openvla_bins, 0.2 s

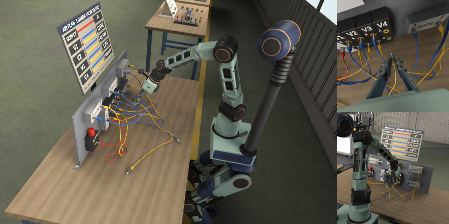R -185 -64 1480, -58 60 54, 15 -58 80, 12. Base. Camera 955, 11 -80 -59

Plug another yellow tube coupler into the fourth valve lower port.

104 137 138 128 128 128 0 128 128 128
